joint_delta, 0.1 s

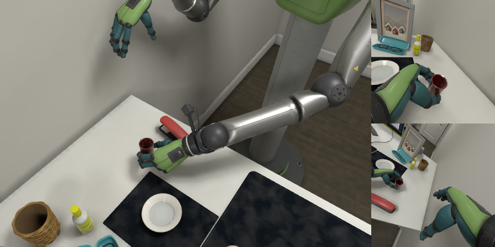R joints 42 11 -14 101 16 -102 12, 614 -177 287, 0 0 -100, 99 11 0, 96, tips 15 -12 123, 21 106 124, 4 106 125, -13 107 122, -28 104 102. L joints 43 9 -43 47 64 -20 31, 731 9 59, 17 -78 -61, -98 -20 -2, 35, tips 14 -19 124, 23 -69 125, 6 -70 125, -10 -43 56, -22 -42 51. Camera 949 459 765, -41 -50 -76, -78 62 0

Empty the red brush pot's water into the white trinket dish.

L505482497454594510393485t502482497i499510497m500507498r500500500l500500500
